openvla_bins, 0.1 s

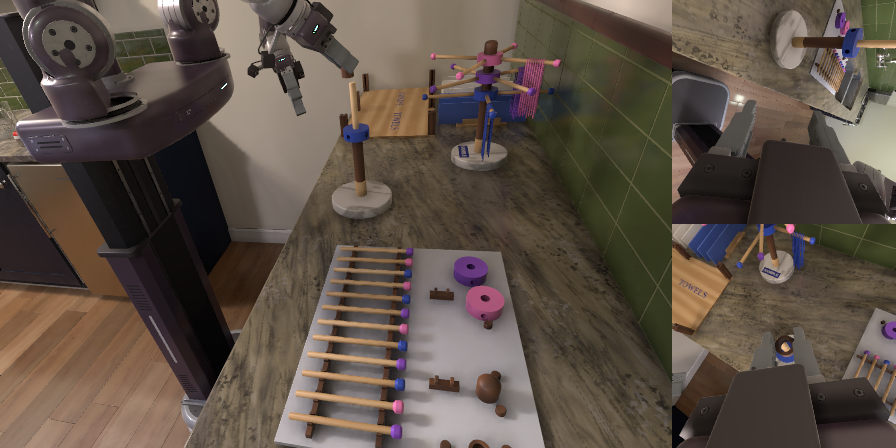R 21 -322 754, 71 34 61, 43 47 -77, 24. L -103 -329 1031, 35 91 -24, -6 -23 -97, 66. Base. Camera 508, -11 -82 -57

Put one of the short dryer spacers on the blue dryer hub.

130 127 131 128 128 128 38 128 128 128 128 128 128 179 128 128 128
